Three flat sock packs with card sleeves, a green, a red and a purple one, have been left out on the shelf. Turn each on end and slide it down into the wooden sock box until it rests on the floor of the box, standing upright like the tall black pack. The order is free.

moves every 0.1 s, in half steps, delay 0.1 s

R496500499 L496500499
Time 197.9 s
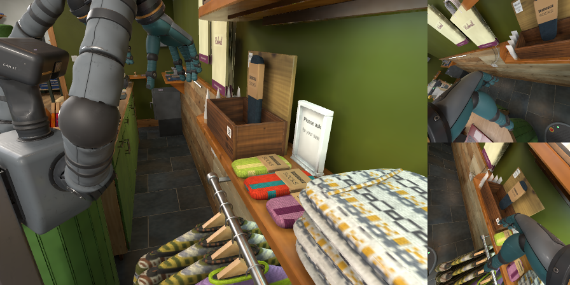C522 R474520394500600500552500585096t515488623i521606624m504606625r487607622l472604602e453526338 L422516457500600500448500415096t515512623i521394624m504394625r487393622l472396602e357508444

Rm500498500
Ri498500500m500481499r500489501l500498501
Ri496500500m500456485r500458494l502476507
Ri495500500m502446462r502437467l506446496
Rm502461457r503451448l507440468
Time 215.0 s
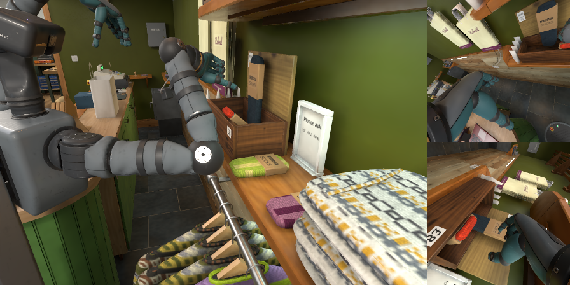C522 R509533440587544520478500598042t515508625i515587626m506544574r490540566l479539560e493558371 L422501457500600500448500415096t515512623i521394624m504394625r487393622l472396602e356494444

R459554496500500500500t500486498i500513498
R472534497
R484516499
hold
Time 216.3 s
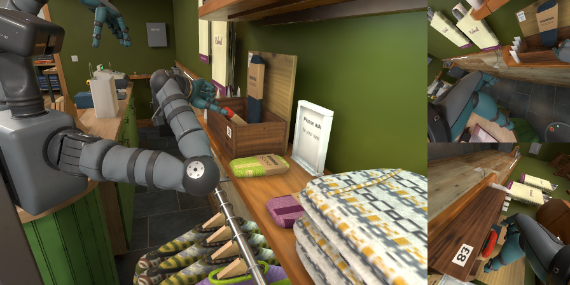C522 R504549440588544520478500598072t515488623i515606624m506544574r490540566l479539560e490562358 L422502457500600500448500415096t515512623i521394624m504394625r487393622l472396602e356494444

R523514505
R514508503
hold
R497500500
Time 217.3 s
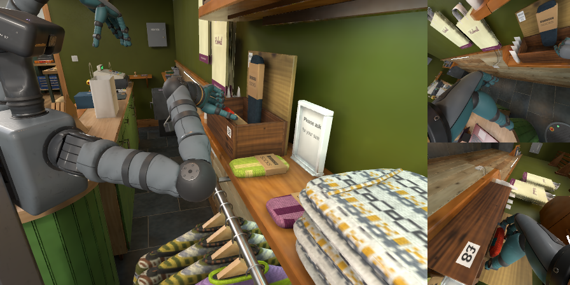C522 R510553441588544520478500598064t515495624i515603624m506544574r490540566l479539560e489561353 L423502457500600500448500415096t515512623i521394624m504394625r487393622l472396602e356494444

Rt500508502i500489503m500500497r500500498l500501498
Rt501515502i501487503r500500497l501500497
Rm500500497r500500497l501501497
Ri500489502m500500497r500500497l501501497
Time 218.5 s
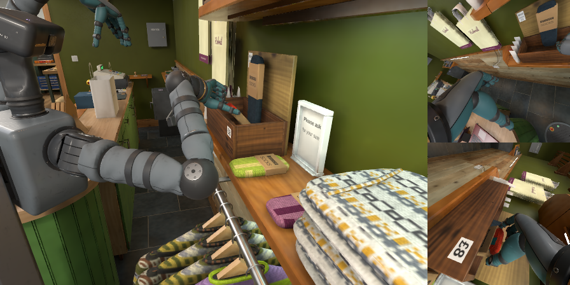C522 R513548442587544520478500598055t515500625i515595627m506544565r490541558l479541552e490562357 L422502457500600500448500415096t515512623i521394624m504394625r487393622l472396602e356494444

R544458498r499501499
R548464500501500496500i500496501r500501500
R550470501t500505500m500500501
R545474502
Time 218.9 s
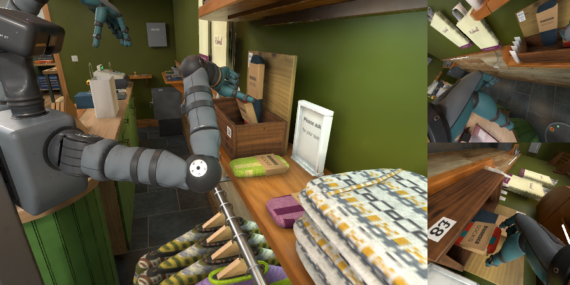C522 R524540442588543521477500597057t515498626i515596627m506545563r490542556l478542551e491562363 L423502457500600500448500415096t515512623i521394624m504394625r487393622l472396602e356494444

R538480504501500496500
R525488503t500503500
R508494500l500499501
hold
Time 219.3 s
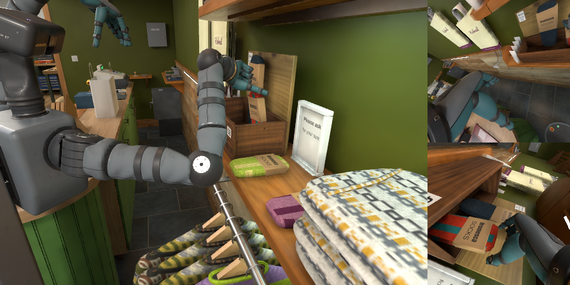C522 R533536443589541521477500597052t515502626i515593627m506545564r490543556l478542551e492562367 L423502457500600500448500415096t515512623i521394624m504394625r487393622l472396602e356494444

Ri500499500
Rl501500500
Rt500499499i500506498m500499511r500497509l501498508
Ri500504498
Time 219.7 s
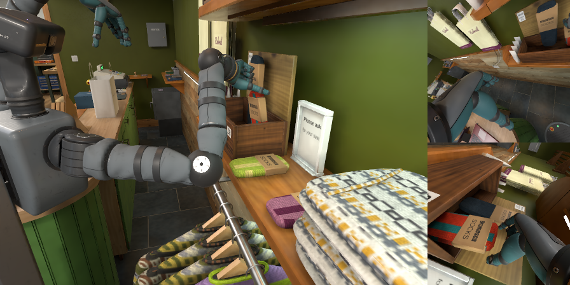C522 R533535442589541521477500597051t515503625i515591627m506545564r490543557l478541552e492562367 L422501457500600500448500415096t515512623i521394624m504394625r487393622l472396602e356494444

Rt500500499i500502498r500499507
Rt500503499i500498499m500500502
Rt500504500i500496500
Rt500505500i500494500
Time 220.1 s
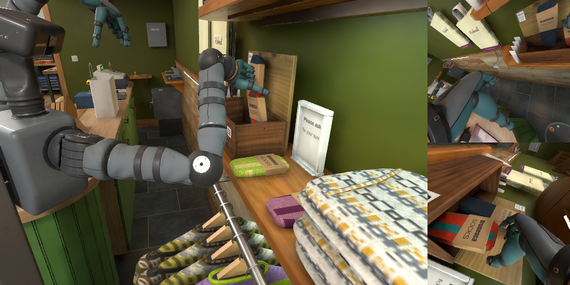C522 R533535442589541521477500597051t515503624i515594625m506544575r490540566l479539560e492562367 L423502457500600500448500415096t515512623i521394624m504394625r487393622l472396602e356494444

Rt500506500i500494500
Ri500495500
Rt500505500i500494500
Rt500505500i500494500
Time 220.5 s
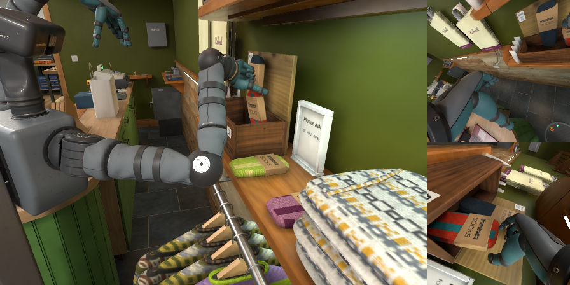C522 R533535442589541521477500597041t515509624i515587625m506543575r490540566l479539560e492562367 L423502457500600500448500415096t515512623i521394624m504394625r487393622l472396602e356494444

Ri500495500
Rt501503500i500495500
R503500497t501503500i500495500
R511502494t501503500i500495500
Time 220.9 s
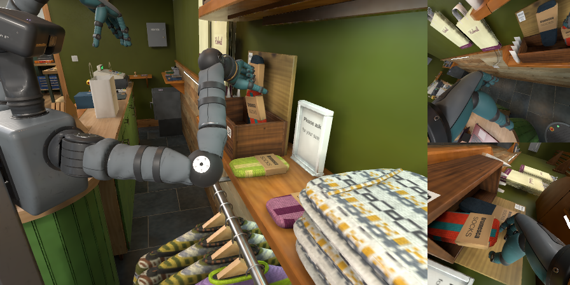C522 R533535442589541521477500597034t514513624i515580625m506543575r490540566l479539560e492562367 L423502457500600500448500415096t515512623i521394624m504394625r487393622l472396602e356494444

R517504494t500499500i500495500
R517506494i500495500
R510504496i500495500
R503502497i501495500
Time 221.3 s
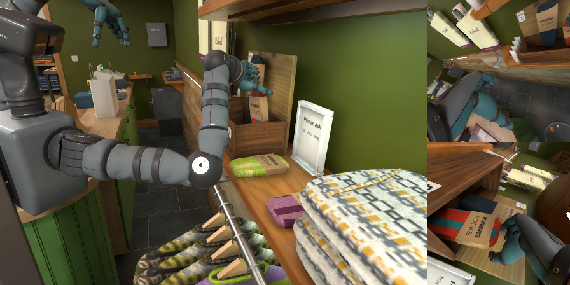C522 R537536441589540521477500597032t515512624i514576625m506543574r490540566l479539560e492562366 L422501457500600500448500415096t515512623i521394624m504394625r487393622l472396602e356494444

Ri501495500
Ri501494500
hold
R501500496i501494500
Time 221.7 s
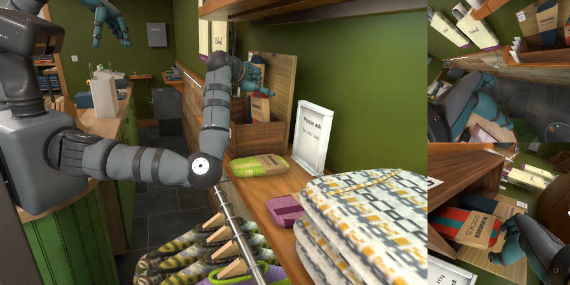C522 R538537441589541521477500597032t515511624i515572626m506543574r490540566l479539560e492562365 L423502457500600500448500415096t515512623i521394624m504394625r487393622l472396602e356494444

R508502491i501494500
R514502489i501493499
R517502489i500492499
R511500491t499502500
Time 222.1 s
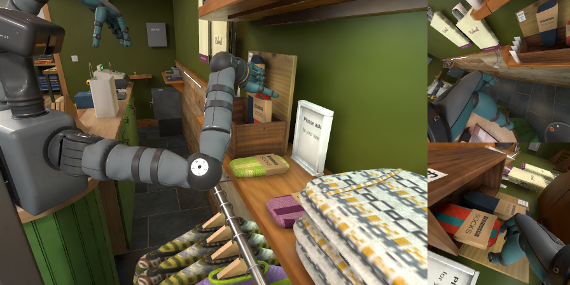C522 R541537440589541521477500597031t516510624i515569626m506543574r490540566l479539560e492562364 L422502457500600500448500415096t515512623i521394624m504394625r487393622l472396602e356494444

Ri500495500
Ri501495500
Ri501495500
Rt500510500i500500501
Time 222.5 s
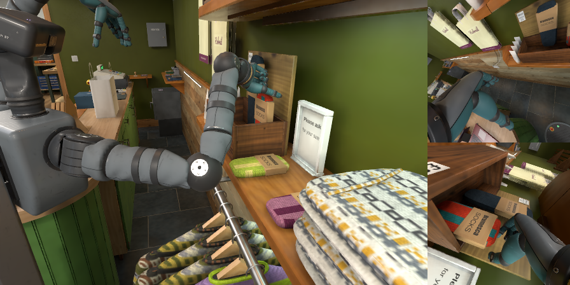C522 R542537439589541521477500597026t515511624i516562626m506543574r490540566l479539560e492562364 L423502457500600500448500415096t515512623i521394624m504394625r487393622l472396602e356494444

R497494500t500506500i499519499
R499488499t500498500i499528498
R494484500t500487500i500526498
R489480500t500482500i500518500
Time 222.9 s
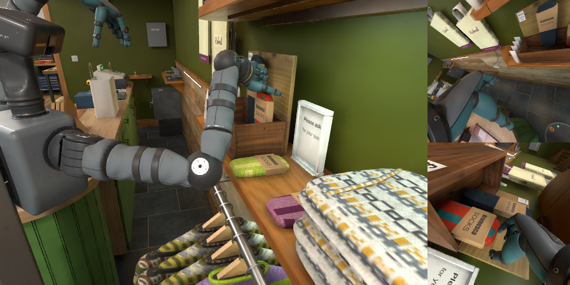C522 R543536439589541521477500597034t515514624i515583625m506543574r490540566l479539560e492562365 L423502457500600500448500415096t515512623i521394624m504394625r487393622l472396602e356494444

R483478500t500481500i500514501
R479476499t500483498i500513499
R482482499
hold
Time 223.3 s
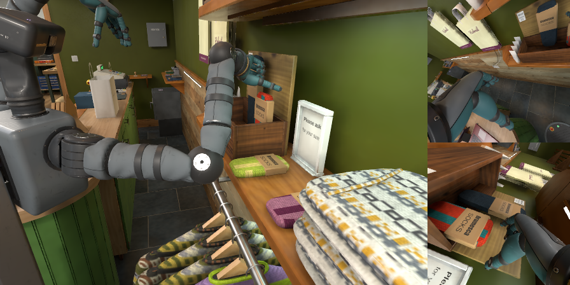C522 R540531439589541521477500597067t515491624i515603625m506543574r490540566l479539560e492560368 L422502457500600500448500415096t515512623i521394624m504394625r487393622l472396602e356494444

Rt500498500
R497498500
hold
hold
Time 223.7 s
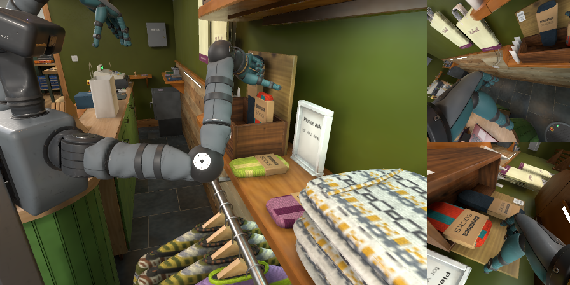C522 R539531439589541521477500597070t515488623i515603625m506543574r490540566l479539560e492560368 L423501457500600500448500415096t515512623i521394624m504394625r487393622l472396602e356494444

R467498482
R445502462
R454508441499500504500
R478516428499500510500
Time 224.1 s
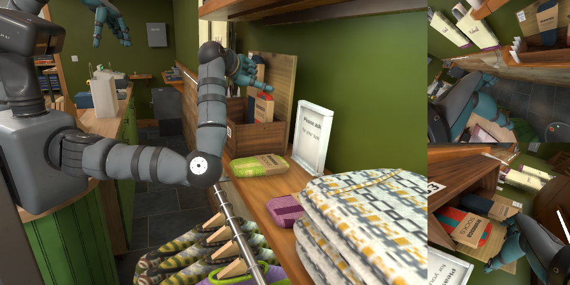C522 R532532434589541521477500597070t515488623i515603625m506543574r490540566l479539560e491560363 L422502457500600500448500415096t515512623i521394624m504394625r487393622l472396602e356494444

R497524421496500513500
R504526417494500514500e430438380
R506526417497500514500e427450403
R509532422499500516500
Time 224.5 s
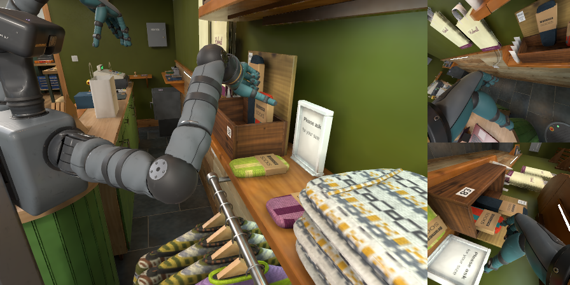C522 R532537416585550519477501597070t515488623i515603625m506543574r490540566l479539560e480551339 L423502457500600500448500415096t515512623i521394624m504394625r487393622l472396602e356494444

R512544442499502516500
R515558462496504516500
R520570480496504516500
R521578496496504516500
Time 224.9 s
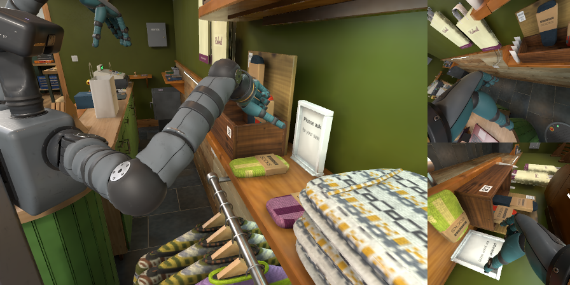C522 R536549405578560517479499598070t515488623i515603625m506543574r490540566l479539560e470548328 L422502457500600500448500415096t515512623i521394624m504394625r487393622l472396602e356494444

R520582503496504516500
R517582506497504514500
R514566506497504511500
R509546503497504509500
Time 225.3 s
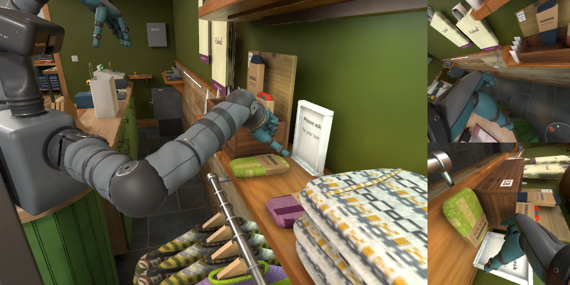C522 R541568405572569514482500598070t515488623i515603625m506543574r490540566l479539560e470549328 L423502457500600500448500415096t515512623i521394624m504394625r487393622l472396602e356494444

R503522500
hold
R496498499
hold
R499500501500498500500
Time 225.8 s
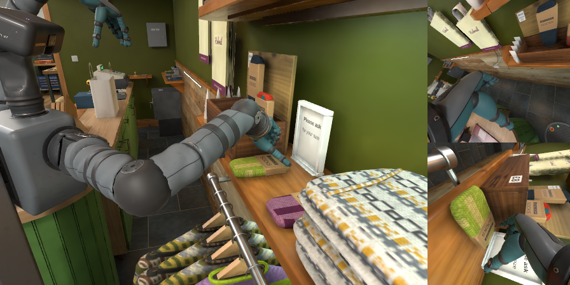C522 R542572406570571512483500599070t515488623i515603625m506543574r490540566l479539560e471549329 L422502457500600500448500415096t515512623i521394624m504394625r487393622l472396602e356494444

R509510511500496500500
R516520521500494500500
R510524515500494500500
R501524504
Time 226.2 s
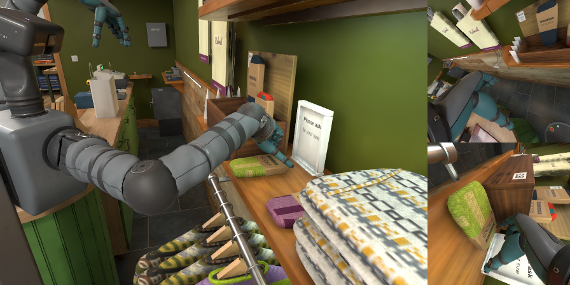C522 R545575409569571514480500598070t515488623i515603625m506543574r490540566l479539560e474550331 L423502457500600500448500415096t515512623i521394624m504394625r487393622l472396602e356494444

R496520499
R494518497
R494514497i502503499
hold
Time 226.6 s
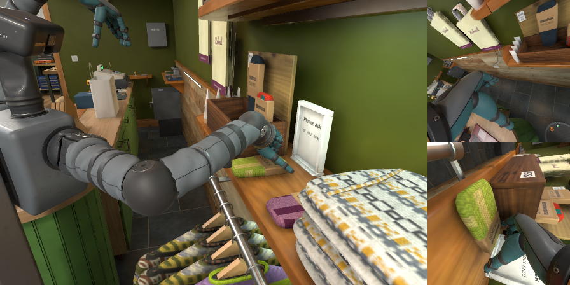C522 R545579409570570515479499598071t515488623i512605624m506543574r490540566l479539560e474550331 L422501457500600500448500415096t515512623i521394624m504394625r487393622l472396602e356494444

R497508500i504502500
Ri505502500
R497502500
R496488499i504500501
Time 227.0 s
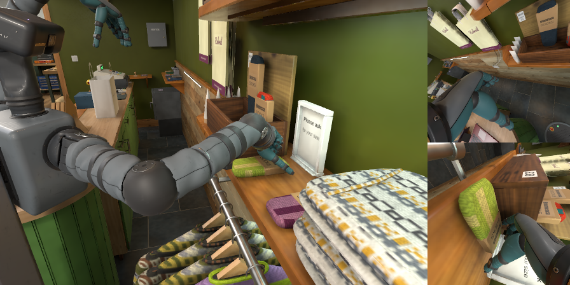C522 R545580409569570515479499598072t515488623i515607623m506543574r490540566l479539560e474551331 L423502457500600500448500415096t515512623i521394624m504394625r487393622l472396602e356494444

R494476500
R494484500
R496502499i498499500
R497516497
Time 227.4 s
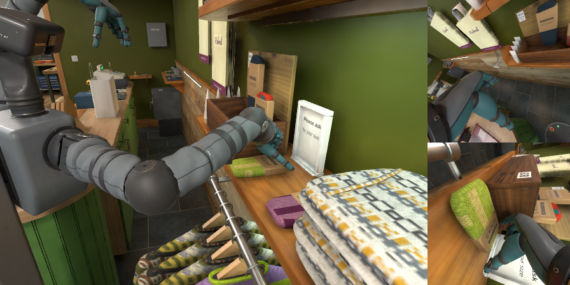C522 R545577409569571515479500598072t515488623i518606624m506543574r490540566l479539560e474551331 L423502457500600500448500415096t515512623i521394624m504394625r487393622l472396602e356494444

R496516499
R496510499i499499500
hold
hold
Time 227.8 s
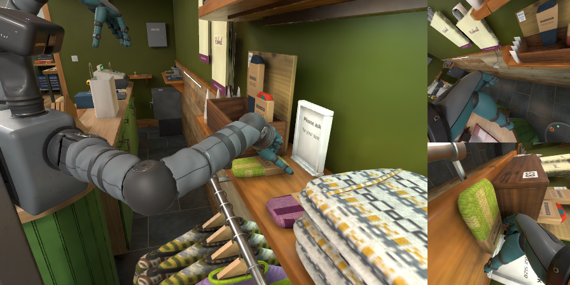C522 R545580409569571515479500598072t515488623i515607623m506543574r490540566l479539560e474550331 L422501457500600500448500415096t515512623i521394624m504394625r487393622l472396602e356494444

hold
Ri501498501
hold
Ri501497501
Ri501496501
Ri501495501
Rt500501500i501493503
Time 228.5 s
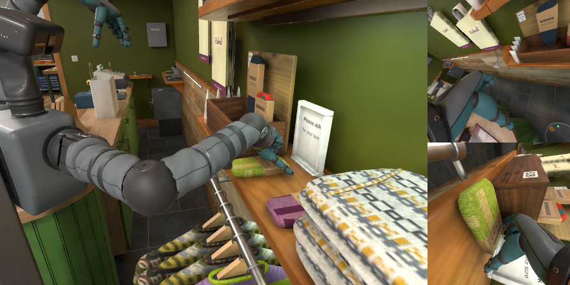C522 R545580409569571515479500598071t515488623i515605623m506543574r490540566l479539560e474550331 L422502457500600500448500415096t515512623i521394624m504394625r487393622l472396602e356494444

Rt500504501i500493502
Rt500505501i500495501
Rt500508501i500498501
Ri500501500
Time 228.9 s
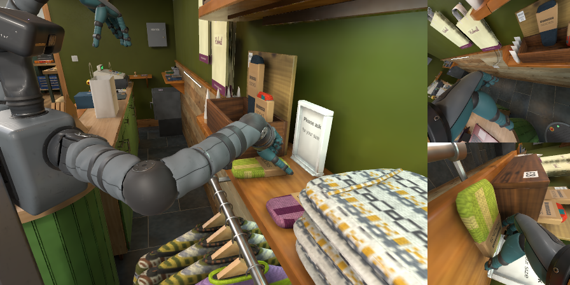C522 R545580409569571515479500598063t515493624i515598625m506543574r490540566l479539560e474550331 L423502457500600500448500415096t515512623i521394624m504394625r487393622l472396602e356494444

Rt500505500
Rt500501500i501499500
Rt500507501i501497501m500500499r500500499l500500499
Rt500512502i501493502m500500497r500500497l501500497
Rt500514502i501492502
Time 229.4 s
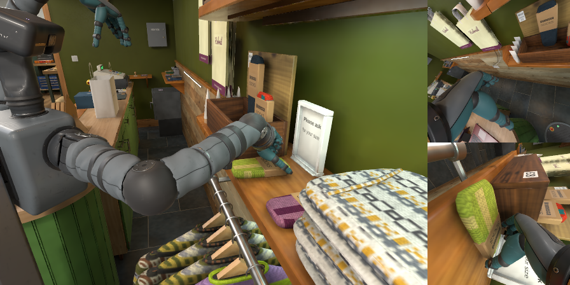C522 R545580409569571515479500598060t515496624i515598626m506543574r490540566l479539560e474550331 L422502457500600500448500415096t515512623i521394624m504394625r487393622l472396602e356494444

Rm500500497r500500497l501501497
Ri500491502m500500497r500500497l501500497
Rt499510501m500500497l500500498
Rm500500497r500500497l500500498
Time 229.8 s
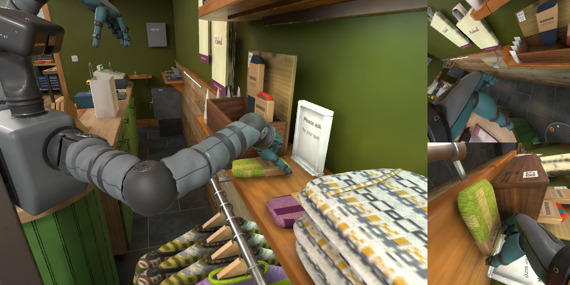C522 R545580409569571515479500598056t515500625i514597626m506544570r490540561l479539555e474550331 L422502457500600500448500415096t515512623i521394624m504394625r487393622l472396602e356494444

hold
Rt500510501i501493501m500500497r500501497l500501498
hold
Rm500500497l500501498
R500500497
Rt500511501i501496501m500501498r500501499l500501499
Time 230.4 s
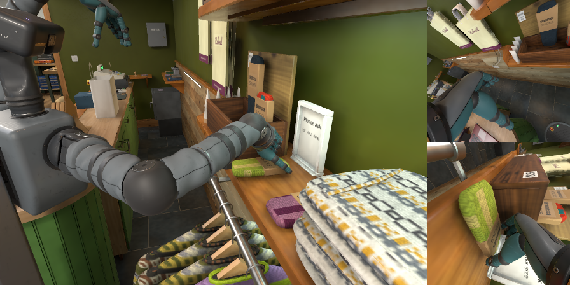C522 R545580409569571515479500598054t515500625i514594627m506544565r490541557l479541552e474550331 L422502457500600500448500415096t515512623i521394624m504394625r487393622l472396602e356494444

hold
hold
Ri501495501r499501499
R494492500t500506501i501496501
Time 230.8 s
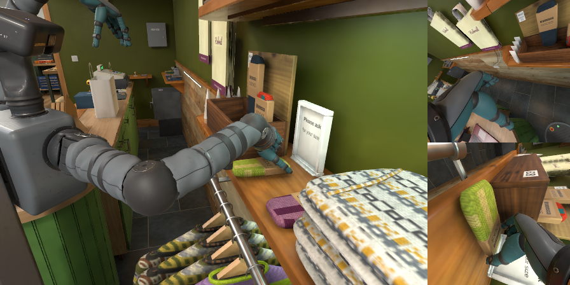C522 R545580408569571515479500598053t515502625i514595627m506545563r490542557l478541551e474551331 L423501457500600500448500415096t515512623i521394624m504394625r487393622l472396602e356494444

R492470500t500505500i501497500
R490446499t499503500i500498500
R487438496t500503500i500499500
R487434496501500496500t500505501i499501500
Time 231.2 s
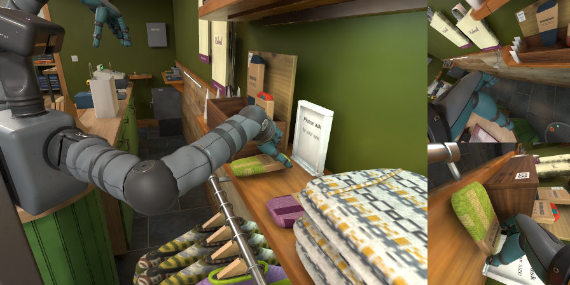C522 R544574408569571515479500598053t515501625i515593627m506545563r490542556l478542551e474550331 L423502457500600500448500415096t515512623i521394624m504394625r487393622l472396602e356494444

R486428494503500489500i500502500
R484422493504498484500t501505501m500500501r500500501
R484420493503496483500t501502500i500499500
R482418496503498483500
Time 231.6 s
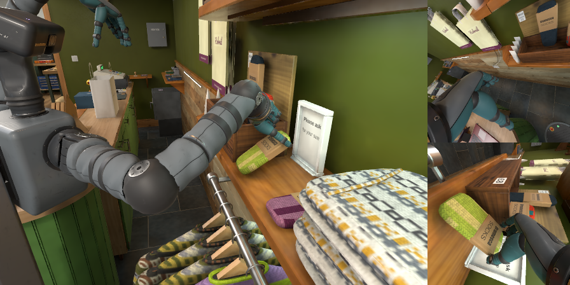C522 R542559407574565516478500598052t515503626i515596627m506545563r490542556l478542551e474550331 L422502457500600500448500415096t515512623i521394624m504394625r487393622l472396602e356494444

R482416499504498484500l501500501
R479412502504498487500
R476412504501500490500i499498500m500500501e546520556
R476416504501500493500e567534594
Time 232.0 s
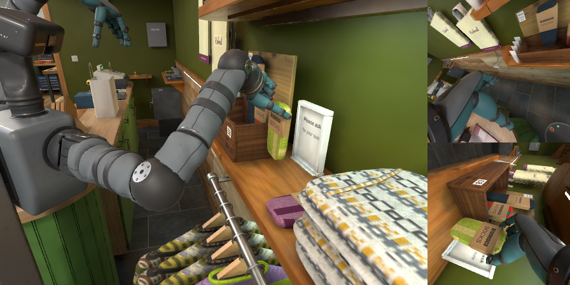C522 R539540407581556520477500597053t516502625i515596627m506545564r490542557l479542552e477550334 L422501457500600500448500415096t515512623i521394624m504394625r487393622l472396602e356494444

R477420509501500493500t500503500e566526624
R475420517501502493500t499503500i500498501
R471430536501502493500
R468452555i501496501
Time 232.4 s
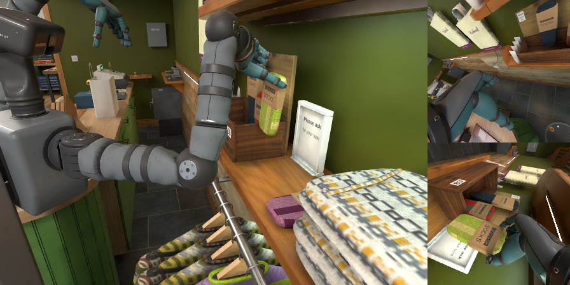C522 R535522409583552520477500597053t516503625i514596626m506545565r490542557l479542552e490554358 L423502457500600500448500415096t515512623i521394624m504394625r487393622l472396602e356494444

R469476574r500500501
R472492588
R474498595t500504500i500498500
R475498594
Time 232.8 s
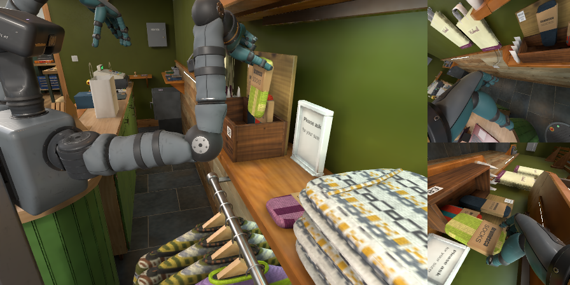C522 R529516425584550520477500597053t515502625i515595627m506545565r490542558l479542552e492549373 L422501457500600500448500415096t515512623i521394624m504394625r487393622l472396602e356494444

R478498574
R482498547i500496500
R489498520
R494498503t500504500
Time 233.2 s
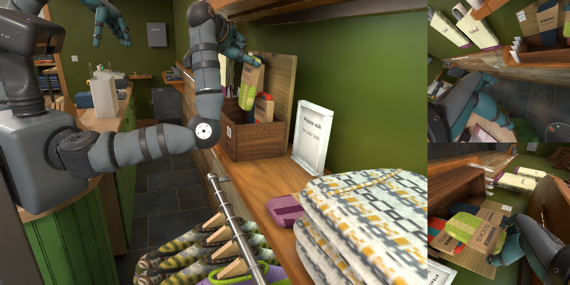C522 R525516442584550520477500597052t515503625i515595626m506545565r490542558l479542552e492547384 L423502458500600500448500415096t515512623i521394624m504394625r487393622l472396602e356494444

Rt500505500i499495500
hold
R496498501t500506500
Ri500494501
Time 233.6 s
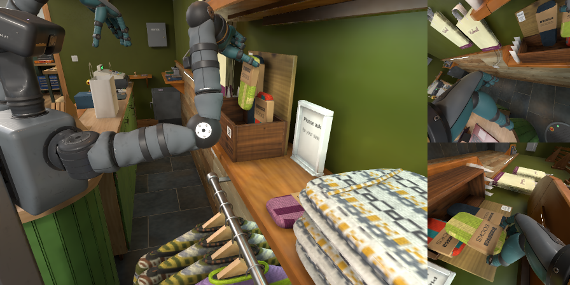C522 R525516442584550520477500597052t516503625i515595625m506545565r490542558l479542552e492547384 L423501457500600500448500415096t515512623i521394624m504394625r487393622l472396602e356494444

R497512500500500497500
R499542499499500493500
R503566497499500490500
R503572497499500490500
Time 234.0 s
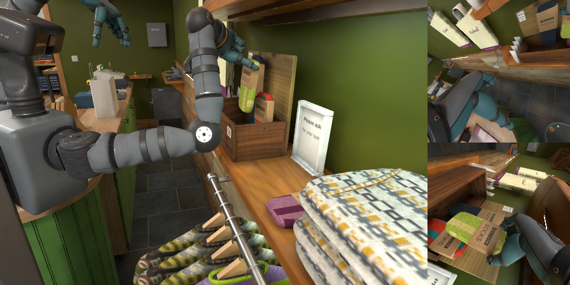C522 R525520443585548520477501597051t516504625i515594626m506545565r490542558l479542552e493551382 L422502457500600500448500415096t515512623i521394624m504394625r487393622l472396602e356494444

R501572499497500489500
R500572500497500489500
R500566500499500490500
R500554500499500493500
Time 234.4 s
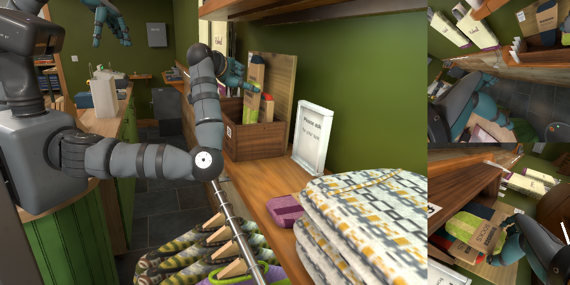C522 R527536443589541519478505597051t516504625i515594626m506545565r490542558l479542552e492561369 L423502457500600500448500415096t515512623i521394624m504394625r487393622l472396602e356494444

R499542499499498496500t499506500
R496532499
R496520499500500500500
hold
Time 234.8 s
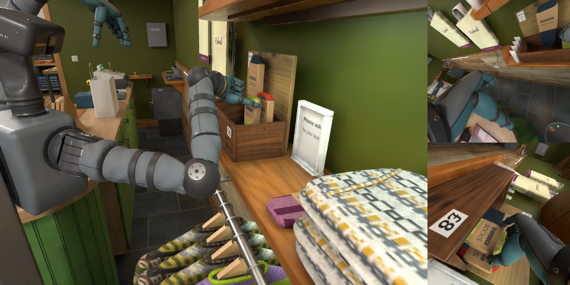C522 R527546443591538519477506597050t515504625i515594626m506545565r490542558l479542552e490563359 L422501457500600500448500415096t515512623i521394624m504394625r487393622l472396602e356494444

hold
R497500500t500504500
R497502500t500501500i500498500
R496504499t500499500i500501500
